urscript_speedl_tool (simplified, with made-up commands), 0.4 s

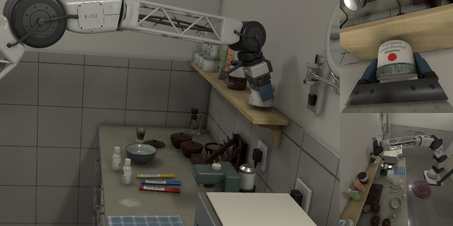R 321 330 1492, 42 91 7, -16 0 99, 76. Camera 713, 2 27 96, 100 -9 0

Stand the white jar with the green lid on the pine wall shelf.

speedl(in_tool([0.009, 0.000, 0.016, 0.01, 0.00, 0.02]), a=5)
rq_move(70)
